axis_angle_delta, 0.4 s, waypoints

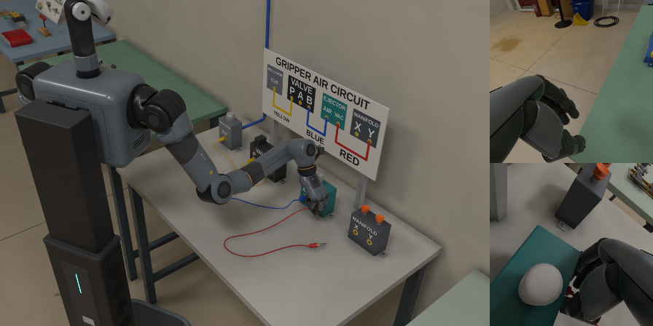R 397 -591 908, 16 20 -97, -53 -81 -25, 24, tips 17 27 123, 25 67 125, 6 67 124, -13 41 65. L 472 354 1039, 40 2 -91, 36 -92 13, 26, tips 17 -26 123, 25 -68 125, 6 -69 124, -13 -40 67. Base. Camera -959 -918 2059, 75 33 -58, 40 -91 1

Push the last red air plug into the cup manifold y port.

right position: -6.0 0.3 3.0; rotation: -0.79 -0.16 -0.60 6.8; gripper: 2.7; thumb: 0.0 -0.3 0.0; index: 0.0 0.1 0.0; middle: 0.0 0.1 0.0; ring: 0.0 0.0 0.2
left position: 0.0 -0.1 0.1; gripper: 2.6; thumb: 0.0 0.0 0.0; index: 0.0 -0.1 0.0; middle: 0.0 0.0 0.0; ring: 0.0 0.0 0.0
base: 0.0 0.0 -0.1
